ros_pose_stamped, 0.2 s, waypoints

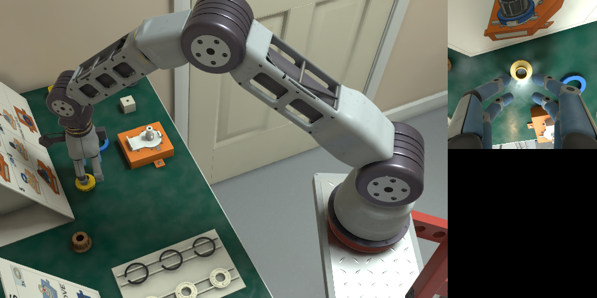R 907 -150 51, -5 -1 -100, 24 -97 0, 35, tips 18 -27 147, 18 24 146, -18 25 146, -18 -24 146. Camera 659 692 1165, -5 -64 -77, -100 0 6
pose: {position: {x: 0.9068, y: -0.1498, z: 0.0510}, orientation: {x: 0.993, y: 0.119, z: -0.026, w: 0.002}}
gripper: {position: 0.0350}
thumb: {thumb_x: 0.0184, thumb_y: -0.0268, thumb_z: 0.1466}
index: {index_x: 0.0184, index_y: 0.0242, index_z: 0.1462}
middle: {middle_x: -0.0184, middle_y: 0.0245, middle_z: 0.1464}
ring: {ring_x: -0.0184, ring_y: -0.0243, ring_z: 0.1463}

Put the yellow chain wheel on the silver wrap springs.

pose: {position: {x: 0.9075, y: -0.1490, z: 0.0475}, orientation: {x: 0.993, y: 0.119, z: -0.026, w: 0.002}}
gripper: {position: 0.0355}
thumb: {thumb_x: 0.0184, thumb_y: -0.0264, thumb_z: 0.1467}
index: {index_x: 0.0184, index_y: 0.0257, index_z: 0.1463}
middle: {middle_x: -0.0184, middle_y: 0.0263, middle_z: 0.1465}
ring: {ring_x: -0.0184, ring_y: -0.0258, ring_z: 0.1464}
